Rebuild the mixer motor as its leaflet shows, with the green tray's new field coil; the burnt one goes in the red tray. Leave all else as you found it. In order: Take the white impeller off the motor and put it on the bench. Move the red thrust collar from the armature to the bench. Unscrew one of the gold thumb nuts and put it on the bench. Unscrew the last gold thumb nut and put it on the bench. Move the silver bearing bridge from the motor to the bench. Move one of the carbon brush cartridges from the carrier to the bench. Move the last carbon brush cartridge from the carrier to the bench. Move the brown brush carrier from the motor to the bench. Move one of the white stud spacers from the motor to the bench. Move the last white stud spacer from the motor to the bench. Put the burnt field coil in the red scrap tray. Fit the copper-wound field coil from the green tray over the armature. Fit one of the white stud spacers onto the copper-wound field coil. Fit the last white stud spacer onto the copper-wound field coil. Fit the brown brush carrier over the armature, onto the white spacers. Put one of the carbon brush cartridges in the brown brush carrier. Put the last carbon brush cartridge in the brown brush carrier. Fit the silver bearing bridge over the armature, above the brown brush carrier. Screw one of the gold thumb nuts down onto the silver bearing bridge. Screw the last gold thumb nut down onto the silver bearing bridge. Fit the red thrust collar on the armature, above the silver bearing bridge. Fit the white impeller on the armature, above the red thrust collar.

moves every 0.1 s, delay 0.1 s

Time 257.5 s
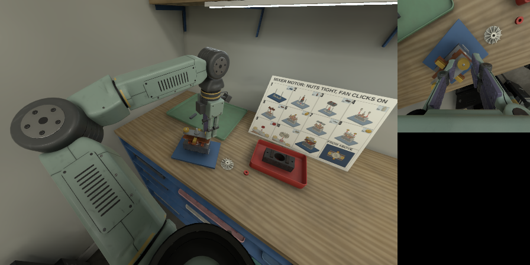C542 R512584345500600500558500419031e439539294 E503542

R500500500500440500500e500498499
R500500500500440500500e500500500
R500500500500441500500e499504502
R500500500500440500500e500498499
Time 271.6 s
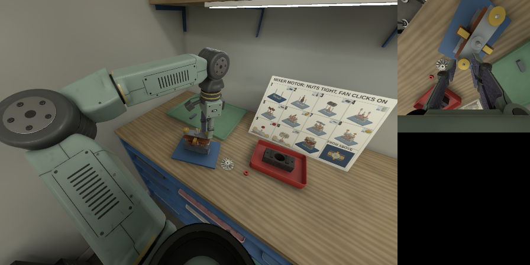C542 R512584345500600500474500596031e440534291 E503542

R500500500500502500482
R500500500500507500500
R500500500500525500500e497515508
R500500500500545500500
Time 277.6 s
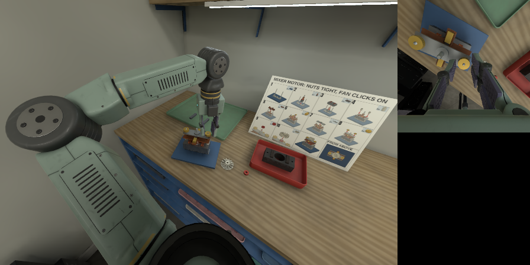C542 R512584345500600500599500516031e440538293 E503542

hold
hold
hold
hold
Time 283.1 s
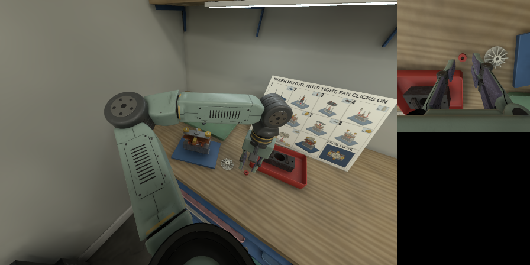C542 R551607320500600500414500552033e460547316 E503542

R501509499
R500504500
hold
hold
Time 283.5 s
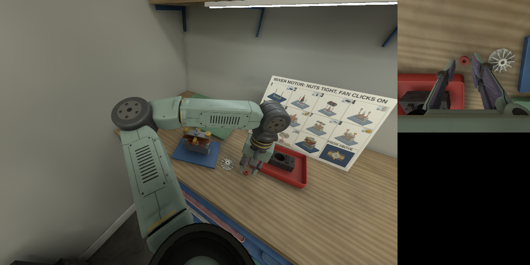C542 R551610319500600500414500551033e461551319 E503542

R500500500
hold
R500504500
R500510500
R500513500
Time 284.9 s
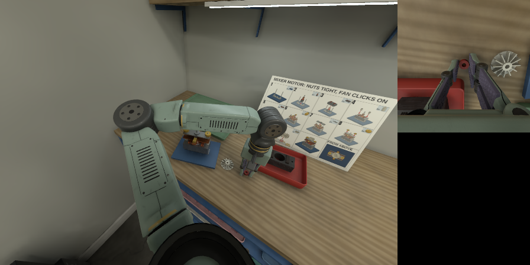C542 R551615319500600500414500551018e461553319 E503542

hold
hold
hold
hold
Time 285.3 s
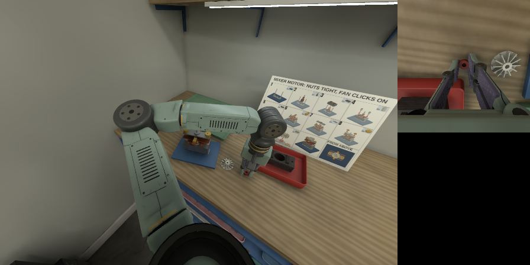C542 R551615319500600500414500551017e461553319 E503542

R500498500
R500493500
R498481501500499500500
R494470503500498500500
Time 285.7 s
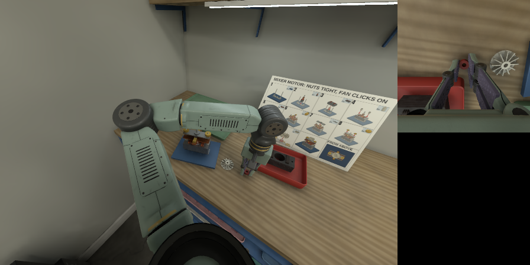C542 R551613319500600500414500551017e461553319 E503542

R487461508500497500500
R479457512500497500500
R472460516500496500500
R467465519500496500500
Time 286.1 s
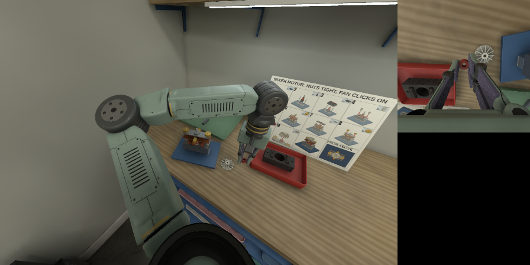C542 R544596323500600500412500547017e456547314 E503542

R463470522499496501500
R460474524499495501500
R459479524500495501500e479498480
R457482525501495501500e480499480
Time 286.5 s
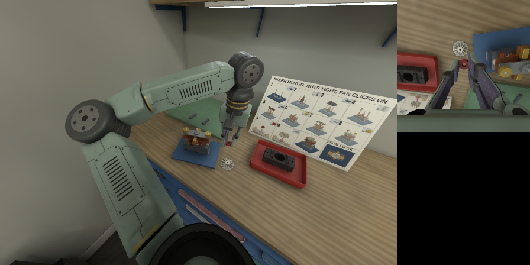C542 R528583333501600499409501541017e447546306 E503542

R457485525501495501500e483501483
R458489524500495501500e485494480
R463493521500495501500e488487478
R469496518500495500500e491491483
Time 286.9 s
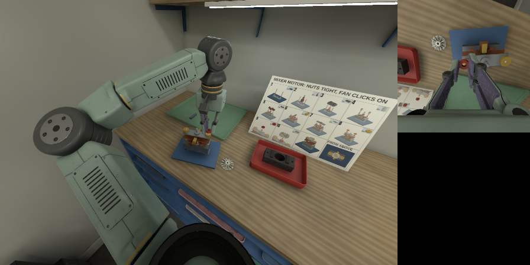C542 R510577343500600500406500534017e439545298 E503542

R478499513
R485502509500498501500
R491503505501498501500
R496503502
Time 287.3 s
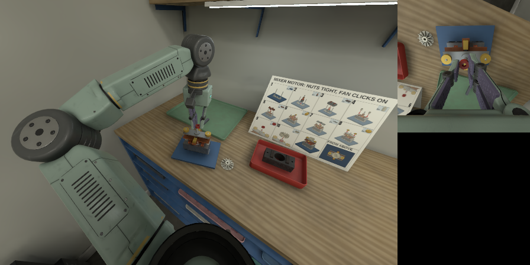C542 R501577348500600499404500530017e436544293 E503542

R499502501500499500500
hold
hold
hold
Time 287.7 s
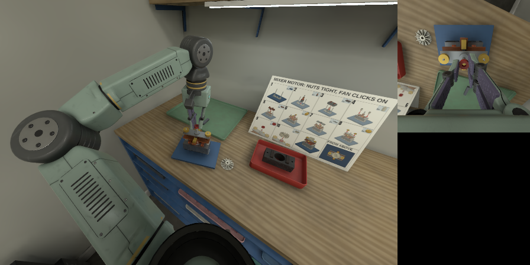C542 R501578349500600500404500528017e436544293 E503542

R500502499
R500504499
R500505500
R500506500
R500510500
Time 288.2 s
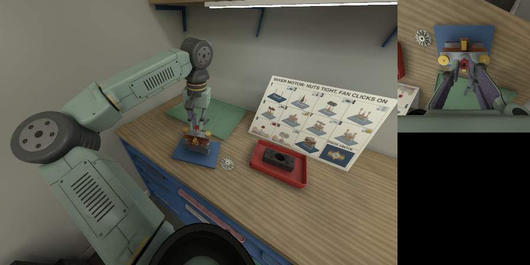C542 R501579348500600500404500529017e435545293 E503542

R500513500
R500511500
R500506500
R500502500
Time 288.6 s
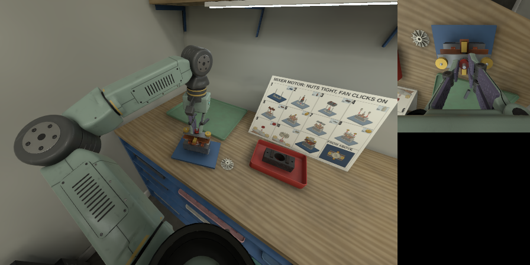C542 R501584348500600500404500529017e434547293 E503542

hold
hold
R500501500500500500515
R500501500500500500512
R500500500
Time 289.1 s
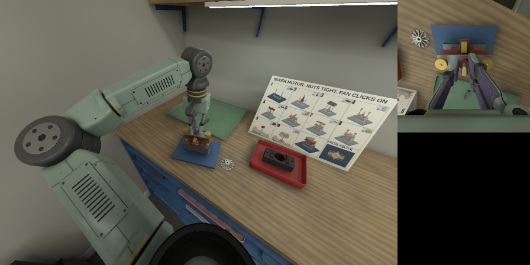C542 R501584348500600500404500529019e434548293 E503542

hold
hold
hold
R500496500
R500491500
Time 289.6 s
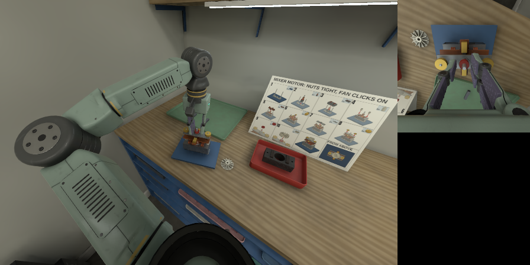C542 R501584348500600500404500528029e434548293 E503542

R500487500
R500487500
R500490500
R500494500
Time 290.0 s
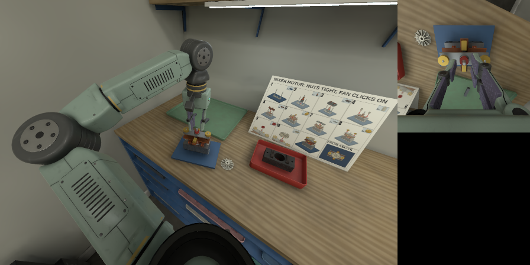C542 R501579348500600500404500528029e435545293 E503542

R500497500
hold
hold
R507498496500486500537
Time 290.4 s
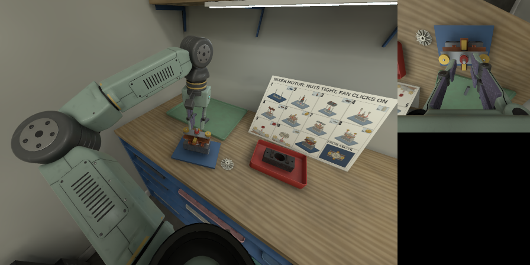C542 R501578348500600500404500528029e435545293 E503542

R515496492500470500500
R526497486500459500500e511471493
R534501481500453500500
R538508478500452500500e514481502
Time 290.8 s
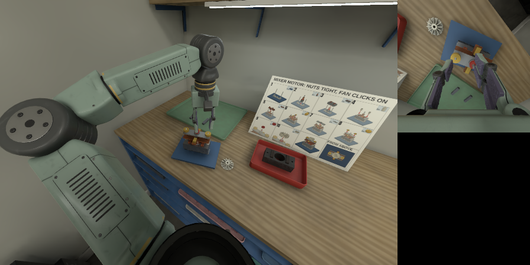C542 R509577344500600500402500482048e438538291 E503542

R539515478500452499500e512495511
R536524480500454499500e509512521
R534531481500457499500e508528530
R528538485500464499500e506537532
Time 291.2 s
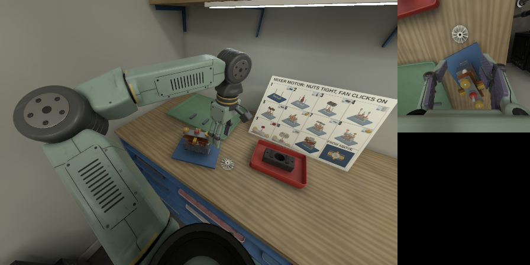C542 R525585335499600500436500423066e444534295 E503542

R520540489500470499500e505526521
R513537492500478499500e503513510
R507533495500485500500
R503526498500491500500
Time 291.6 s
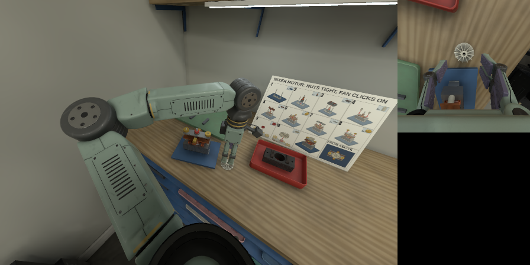C542 R533601330500600500472500404066e446544305 E503542

R502518499500494499500
R501511500
R500506500500499500500
R500503500
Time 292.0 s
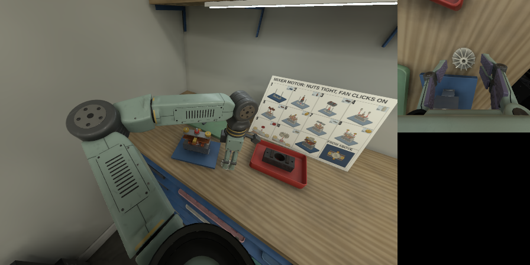C542 R534609330500600500479500402066e447547306 E503542

hold
hold
hold
R500508500
R499515500
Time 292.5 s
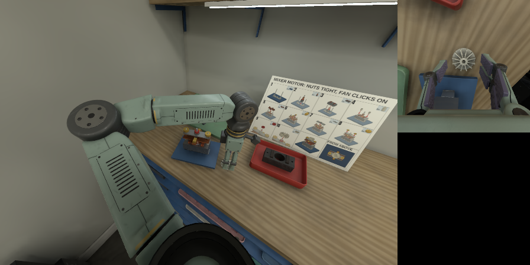C542 R534609330500600500479500402066e447547306 E503542

R500515500
R500509500
hold
R500501500
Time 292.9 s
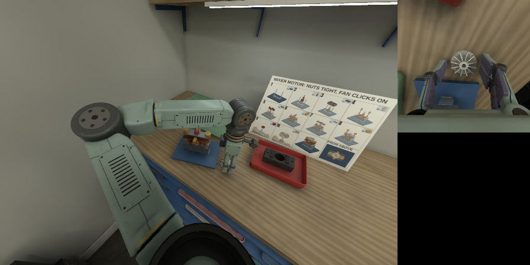C542 R534614330500600500479500402066e446549307 E503542

hold
hold
R500500500500500500474
hold
hold
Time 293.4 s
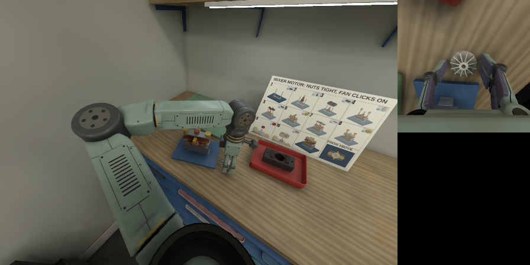C542 R534615330500600500479500402065e446549307 E503542

hold
hold
hold
hold
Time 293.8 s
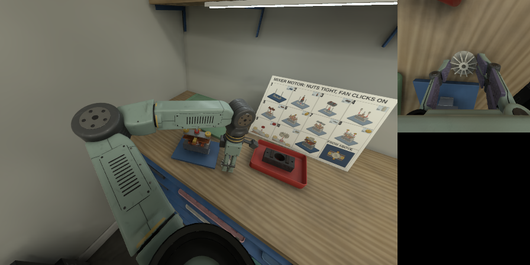C542 R534615330500600500479500402052e446549307 E503542

hold
R500499500
R500496500
R499487500
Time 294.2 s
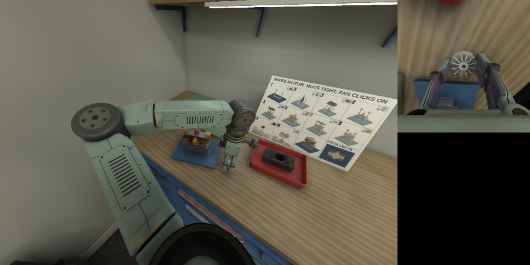C542 R534614330500600500479500402051e446549307 E503542

R499475500
R497463502
R495453504
R490451506
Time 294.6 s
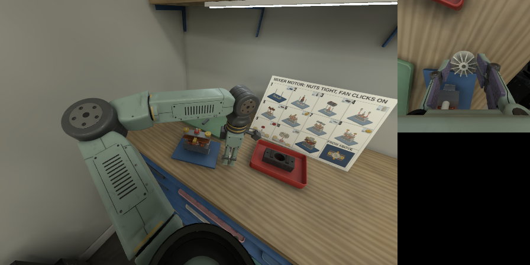C542 R533602331500600500479500402051e446545305 E503542

R484451509
R477457512
R470463517
R464472521
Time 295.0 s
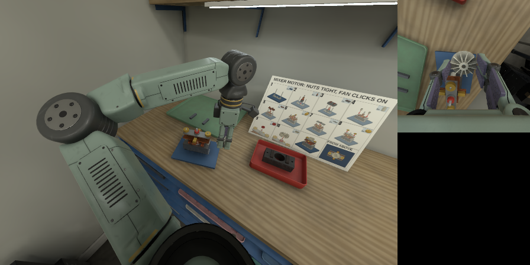C542 R525582335500600500479500402051e444539300 E503542

R460484523
R461494522
R466500519
R474504515
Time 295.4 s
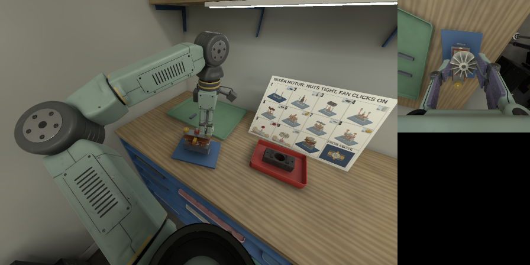C542 R509575344500600500479500402051e439541294 E503542

R481505511
R488504507
R493503504
hold
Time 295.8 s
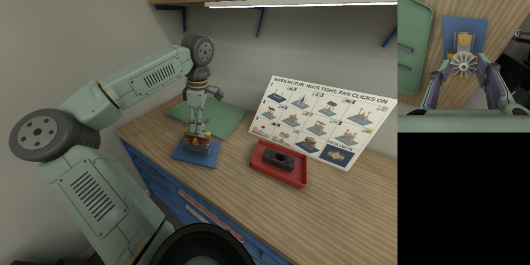C542 R501577348500600500479500402051e436543293 E503542

hold
R500500500
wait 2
R500503500
R501506500
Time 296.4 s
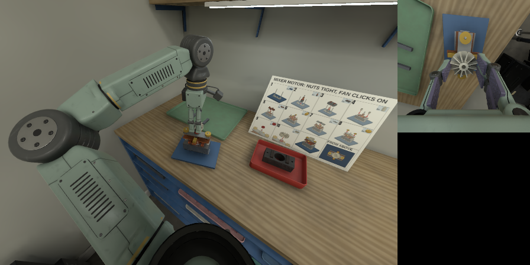C542 R501577348500600500479500402051e436544292 E503542

R501507500
R500507500
R500507500
R500507500
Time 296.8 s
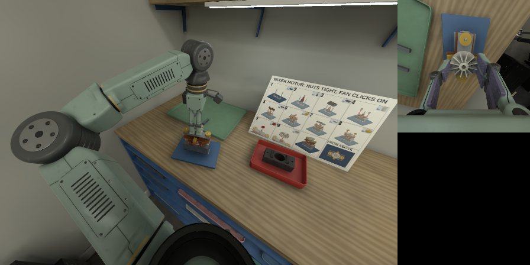C542 R501581348500600500479500402051e435545293 E503542

R500506500
R500505500
hold
hold
R500501500
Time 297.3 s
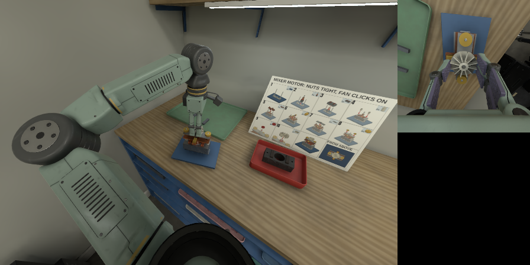C542 R501582349500600500479500402051e435546293 E503542

R500500500
R500499500
R500498500
hold
hold
R500498500500500500529
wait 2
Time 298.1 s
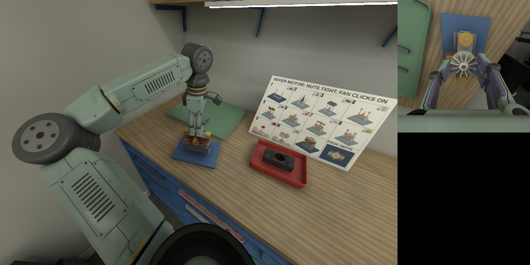C542 R501582349500600500479500402054e435546293 E503542

hold
hold
hold
hold
